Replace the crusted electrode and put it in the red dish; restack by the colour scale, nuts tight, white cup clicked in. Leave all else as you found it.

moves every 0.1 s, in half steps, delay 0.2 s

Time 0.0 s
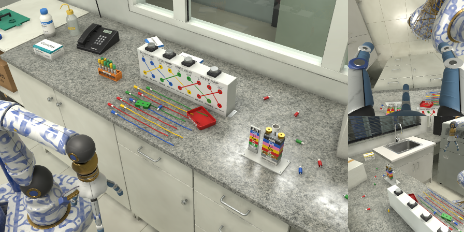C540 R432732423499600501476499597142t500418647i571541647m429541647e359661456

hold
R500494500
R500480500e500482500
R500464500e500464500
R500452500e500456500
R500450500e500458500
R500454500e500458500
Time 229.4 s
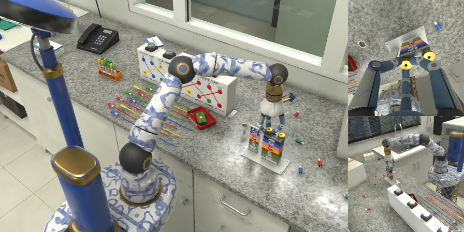C540 R580745519500600500474500404019t500483646i515508646m485508646e499674520

R499500499500572500500
R499500499500528500500
hold
hold
R500500500500496500500t500509495i488494494m511494494e500504506
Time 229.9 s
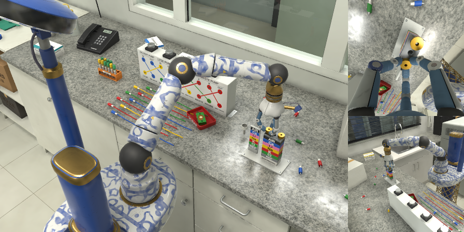C540 R580745519500600500427500431019t500483646i515508646m485508646e499677523

R500500500500490500500t500503498i496498498m504498498
R500500500500484500500t500499500i501500500m499500500
R499500499500472500500t500499500i501500500m499501500
R500500500500438500500t500498500i502501500m499501500
R500500500500406500500t500498500i502501500m499502500
R500498500500390500500t500498500i503501500m498502500
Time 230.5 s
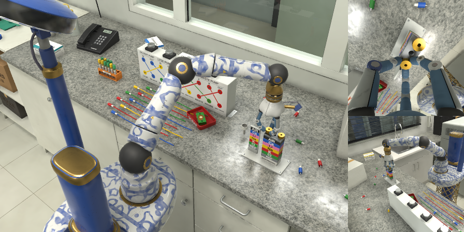C540 R580745519500600500441500419023t500480646i516509646m483509646e499676522

R501498499499384499500
R500498500499384499500t500499500i502501500e500484479
R500500500500386500500t500499500m499501500
R500500500499386501500
R501498499500384500500
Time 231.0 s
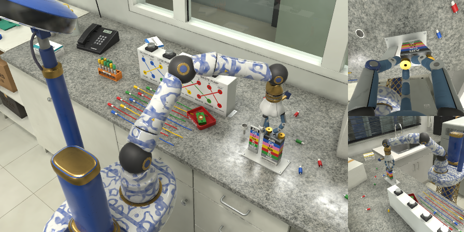C540 R580745519500600500539500408028t500478646i520511646m481511646e500671516

R500498500500384500500
R500500500500384500500t500499500
R500500500500384500500
R500498500500386500500e505492483
R500498500499386499500
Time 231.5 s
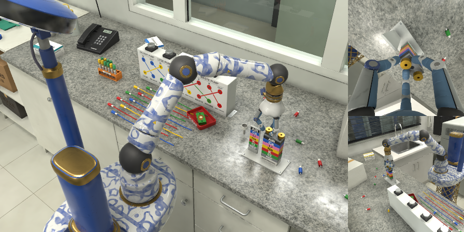C540 R580745519500600500599500490030t500477646i520511646m480511646e501667508

R500500500499384499500
R501500499499384501500
R500498500499386501500
R500500500500386500500
R499500499500386500500
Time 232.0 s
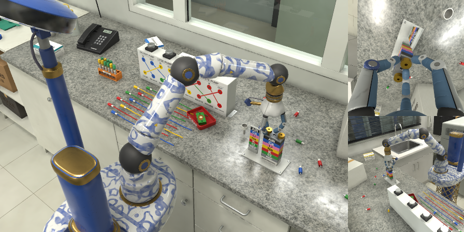C540 R580745519499600500557500582030t500477646i520511646m480511646e503665503

R499498499499386499500
R500498500499386499500
R500500500500384500500
R501500501500384500500e505500486
R500500500500384500500
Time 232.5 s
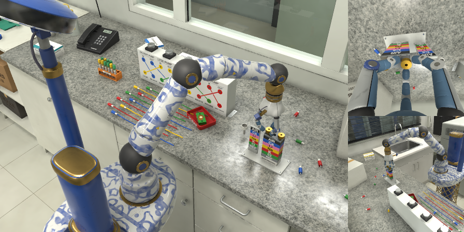C540 R580745519500600500456500590030t500477646i520511646m480511646e504664496

R499500501499386499500
R501498499499384499500
R500498500500392500500
R500500500500432500500
R500500500500474500500
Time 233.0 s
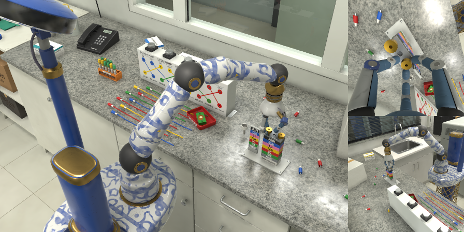C540 R580745519500600500400500505030t500477646i520511646m480511646e506664492

hold
hold
R500500500500504500500t500501500i498499500m502499500
R500500500500506500500t500504500i496498500m504498500
R500500500500508500500
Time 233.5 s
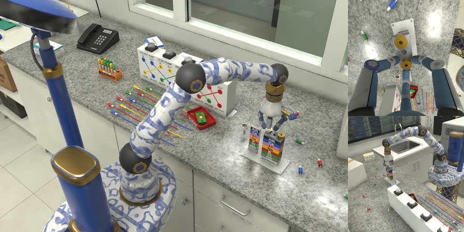C540 R580745519500600500401500485030t500477646i520511646m480511646e506664491

R500500500500510500500t500504501i496498500m504498500
R499498499500514500500t500504501i496498500m500500499
R500498500500526500500t500504501i500501500m499500500
R500500500500560500500t500503498i496498498m504497498
R500502500500594500500t500508495i488494494m513492494
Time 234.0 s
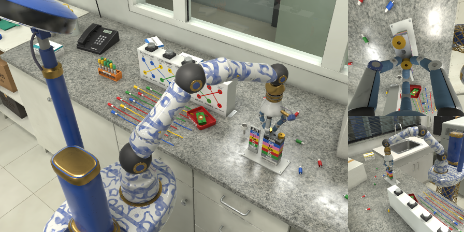C540 R580745519500600500400500495023t500481647i517509647m482510647e506664492

R499500501500610500500t500511494i483491491m517490492
R500498500500614500500t500513494i481491490m517490491
R500498500500614500500t500514493i479491488m518489490e491502524
R500498500501614499500t500515493i478490488m519488489
R500500500503614500500
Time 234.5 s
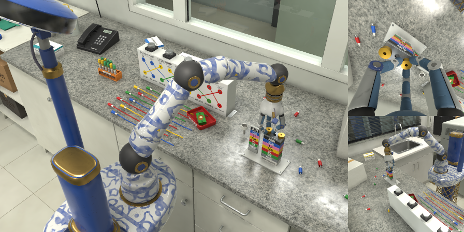C540 R580745519500600500434500575019t500484646i516508646m485509646e504664497

R500500500501612501500
R500500500500614500500
R501498501500614500500
R500498500500614500500e494508527
R501500499500612500500
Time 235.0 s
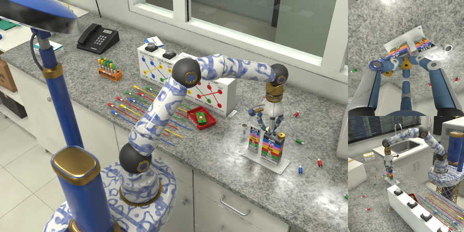C540 R580745519500600500532500595018t500483646i516507646m485509646e503665502

R500500500501614499500
R500500500501614499500
R501500499501614501500
R503500500501614501500i478492487m518488489
R501500499500614500500e494514527
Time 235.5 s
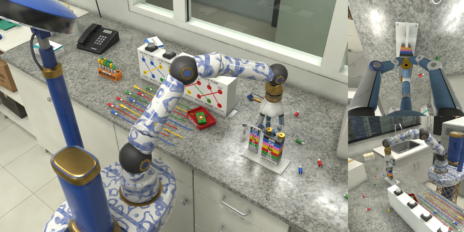C540 R580745519500600500598500519018t500483646i516507646m485509646e501667508

R501500499500614500500
R501500499500614500500
R501500499501608499500
R501500499500592500500
R500500497500574500500
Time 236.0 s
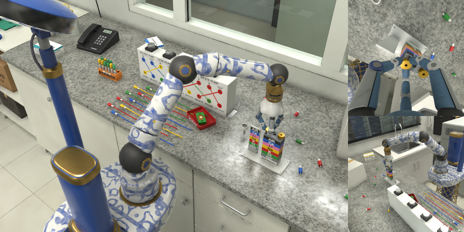C540 R580745519500600500565501424018t500483646i515507646m485508646e500670515

R500500497500562500500e495512520
R499500499500560500500
R500500500500560500500
R500500497500562500500
R500500497500562500500
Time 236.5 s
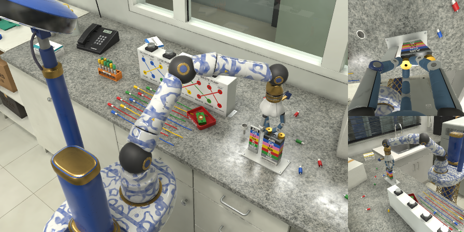C540 R580745519500600500506500400018t500483646i516507646m485509646e499673519

R500500500500560500500
R500500497500562500500
R500500497499558499500t501515492i478494489m517487489
R500500497499544499500
R500500497500530500500
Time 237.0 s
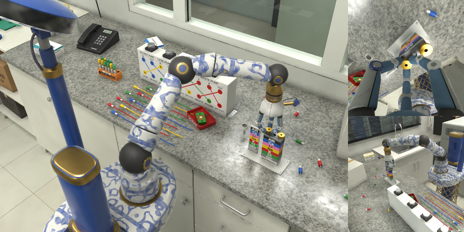C540 R580745519500600501451501413018t500483646i516506646m486510646e499676522

R500500497500524500500t501515492i476495488m515485489
R500500497500522500500
R500500500500496500500
Rt501515492i476497488m514482489
hold
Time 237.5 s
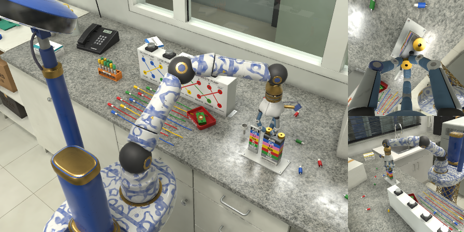C540 R580745519501600500432501427018t500483646i516505646m487512646e499676523

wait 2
R499498499t501512495i484494492m512486492
Rt500504499i494499498m504495498
R499496499t500499500i500501500m499500500
R500494500i500502500m499501500
R500488500t500499499i501502500m498501500
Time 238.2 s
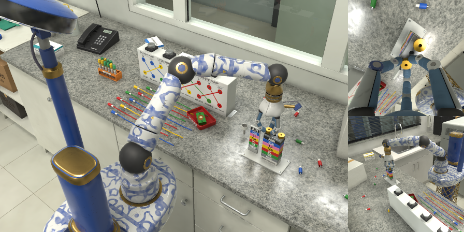C540 R580745519501600500436501423021t500482647i518505647m485511646e499676523

R500480500t500498499m498501499
R500472500500496500500t500495500i505503500m495502500
R499468501500490500500t500490500i508507500m491503500
R495468512500476500500
R490472526500458500500t500495500i504505500
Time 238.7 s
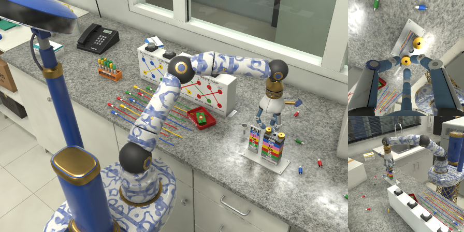C540 R580739519501600500438501421033t500475646i522510647m480514646e498675521

R479488549499438501500
R472504566499420501500
R467522578500406500500i500501500m499500500
R465536582500398500500e475500518
R467546581500394500500
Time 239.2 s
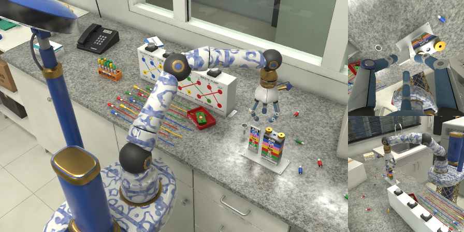C540 R574738533500600500496500400043t500471646i526514647m475515646e494672521

R467556578500394500500
R472564569500394500500
R474568561500396500500
R481568548500408500500
R487562532500424500500
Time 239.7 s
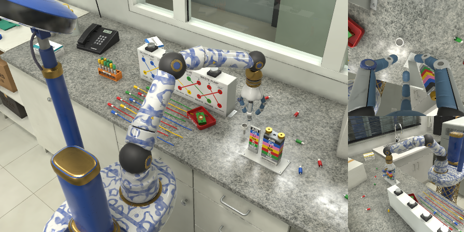C540 R566754553500600500581500441043t500471646i526515647m474515646e491674526

R494546516500446500500
R497528506500466500500
R500514500501484501500
hold
hold
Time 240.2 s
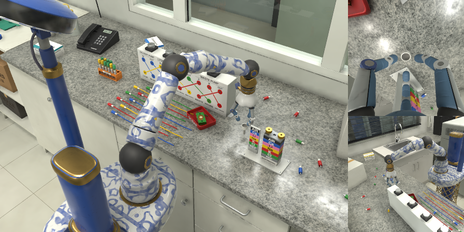C540 R564765557500600499598500482043t500471646i526515647m474515646e493676527

hold
hold
R500508500
R499520501
R499532501
R500536500
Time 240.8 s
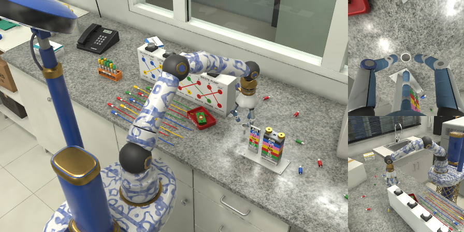C540 R564767557499600500598501482043t500471646i526515647m474515646e494677527

R500530500
R500520500e496510510
R500510500
hold
hold
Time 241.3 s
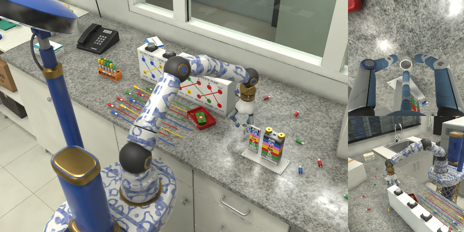C540 R564773558499600500598501482043t500471646i526515647m474515646e495680529

Rt500502500i497498500m502499500
Rt500504500i495497500m504497500
Rt500504500
Rt500504500i495497500m504498500
Rt500504500i495497500m504498500
Rt500504500i495497500m504498500
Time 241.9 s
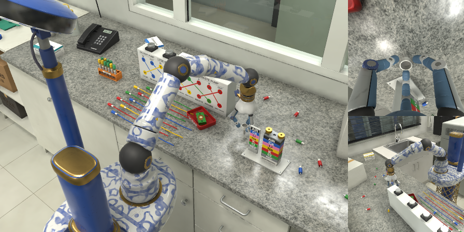C540 R564773557499600500598500482033t500475646i521512647m478513646e495680529

Rt500504500i495497500m504498500
Rt500504500i495497500m504498500
Rt500501500i498499499m501499500
Rt500505497i491495495m508495496
Rt500511495i485491491m515491492
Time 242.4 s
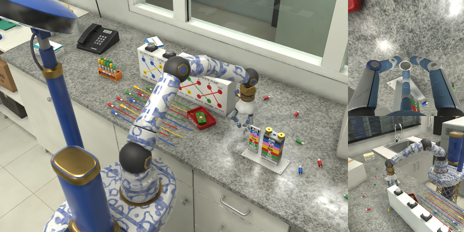C540 R564773557500600500598500482025t500479647i516509648m481511647e495680529

Rt500515493i481489489m519489489
R499498499i482490490
R499488499500498500500i483490490
R501472499501490499500
R504448493501466499500
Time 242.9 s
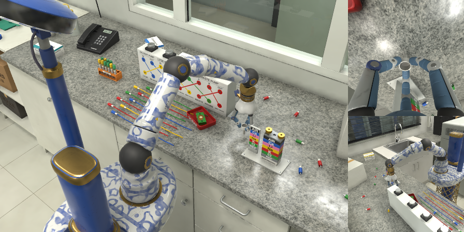C540 R564773557499600500598500483022t500480646i514508646m482510646e494679529

R508426483500438500500
R517408467499416499500
R526400448499402499500
R531404434499396501500
R536410425499394501500
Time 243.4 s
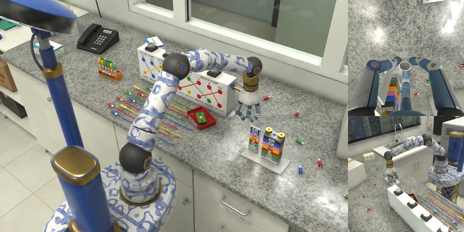C540 R567753551501600500591499541022t500480646i514508646m482510646e495670519

R543418417499394501500
R543426412499394499500
R546440409499398499500
R543452412499404499500
R536474425499422501500
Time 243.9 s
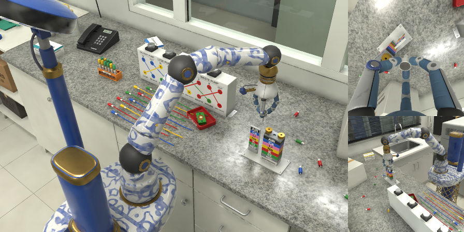C540 R578732528500600501518499598022t500480646i514508646m482510646e501664502

R529494442499440501500
R517512467500458500500
R508516486499474499500e503502500
R501512496499488499500
hold
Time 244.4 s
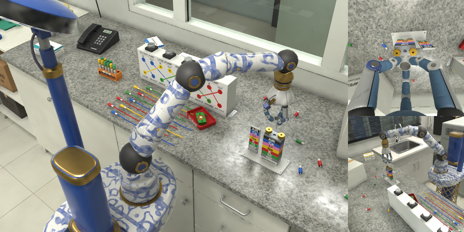C540 R585730515499600501468499595022t500480646i514508646m482510646e506665496

hold
R500498500500500500500
Ri484491491
hold
hold
R499508499
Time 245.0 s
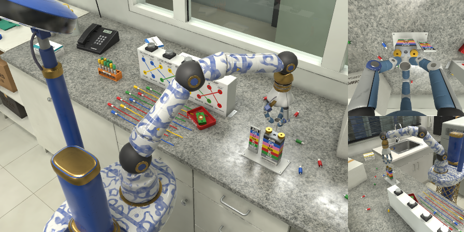C540 R585731515500600500466500594022t500480646i514508646m482510646e506665496

R499516499
R497520500
R497520500
R499518499
R499512499
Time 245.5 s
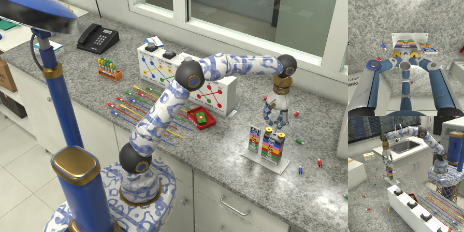C540 R584735515500600500466500594022t500480646i514508646m482510646e506665497

R500510500
R500508500
hold
hold
R500506500t500517491i480490488m521487487
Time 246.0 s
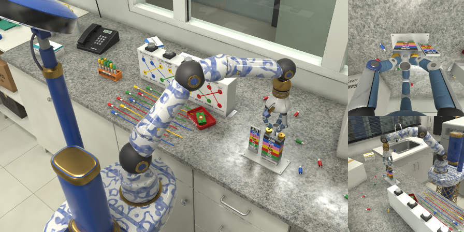C540 R584737515500600500466500594022t500480646i514508646m482510646e506665497

R500514500t500524486i472485480m529482479
R500516500i472484479m530482478
R500516500i472484479
R500522500
R500526500
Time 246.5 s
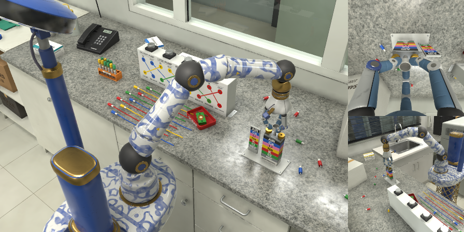C540 R584739515500600501466500594020t500481645i513508645m483510645e506665497

R501526501i472483479m530482479
hold
hold
R501514501
R501508501
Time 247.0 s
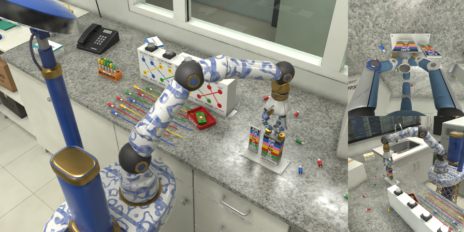C540 R584740515501600501466500594019t500482644i513506644m482512645e506665497

R503502500
R501498499
R500496500
hold
hold
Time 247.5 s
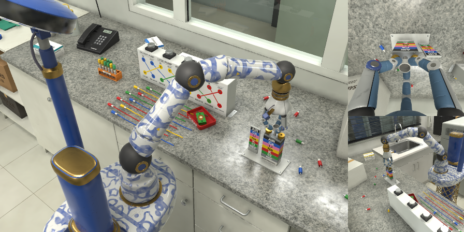C540 R584740515500600500466500594020t500482645i513506644m483512646e506665497

Rt500517491i478488485m524485485
R500496500t500506497i492496496m509494496
Rt500499500i501500500m499500500
R501494499t500499500i501501500m499501500
R501488499t500499500i501501500m499501500
R500480500t500499499i501501499m499501499
R500468500t500494500i505503500m495502500
R497460497t500487501i514509500m490505500
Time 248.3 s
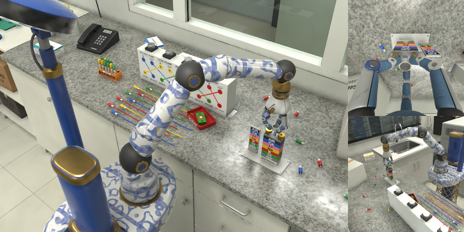C540 R584738515500600500466500594026t500479645i516508646m480513646e506665496

R487458485t500482502i517511502m486507501
R475460469t500481501i518512501m484508500
R457462447t500485500i514509500m487507500
R442466430t500492500i509506500
R440472429
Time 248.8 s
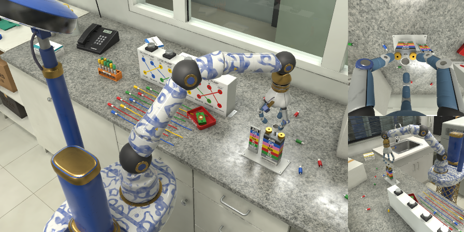C540 R581727510500600500466500594066t500458646i535520647m465521646e499659492

R448480439m498501500
R466490458
R479494473i501500500
R490498488
hold
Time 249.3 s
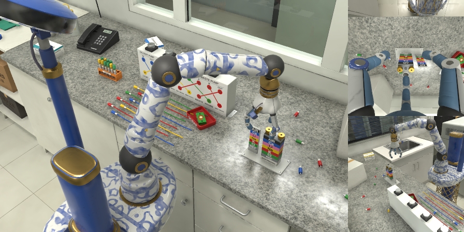C540 R568722495500600501466499594079t500452646i541524646m459524646e487652484

hold
hold
hold
hold
hold
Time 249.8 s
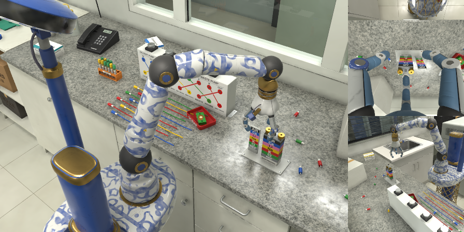C540 R567722494500600500466499594079t500452646i541524646m459524646e487651484

hold
hold
hold
hold
hold
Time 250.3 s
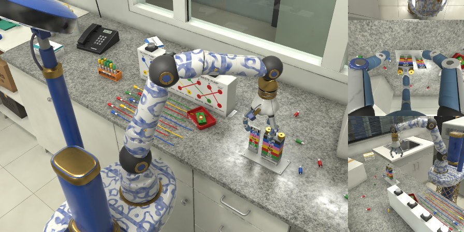C540 R567722494500600500466499594079t500452646i541524646m459524646e487651484

hold
hold
hold
hold
hold
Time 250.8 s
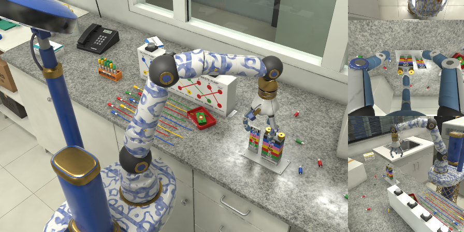C540 R567722494500600500466499594079t500452646i541524646m459524646e487651484

done
